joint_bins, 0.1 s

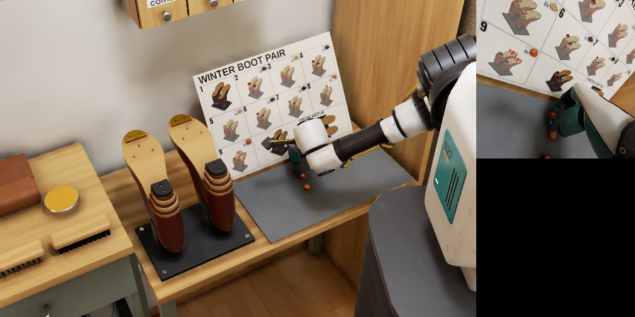R joints -27 41 79 0 -56 104, 200 -610 767, 0 0 -100, 8 -100 0, 4, tips 15 34 124, 15 61 125, 6 44 67, -10 41 60, -21 41 54. Torso joints 459. Base. Camera 368 581 1912, -1 -73 -68, -100 6 -4

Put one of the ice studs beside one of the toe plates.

127 130 130 129 127 129 0 128 128 128 128 128 128 128 128 128 128 128 128 128 128 128 128 128 128 128
